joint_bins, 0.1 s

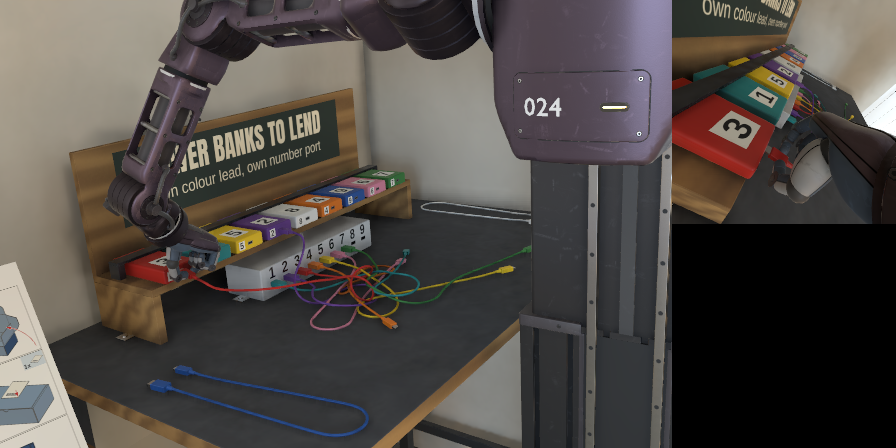R joints 39 96 -106 78 -91 63 -2, 45 -628 937, -7 -25 -96, -99 12 4, 2, tips 16 28 91, 18 48 92, 6 38 53, -9 36 47, -18 35 43. Torso joints 813. Base. Camera 752 205 1322, -76 -58 -29, -58 81 -9

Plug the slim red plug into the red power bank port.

128 129 128 130 127 129 127 1 128 128 128 128 128 128 128 128 128 128 128 128 128 128 128 128 128 128 128
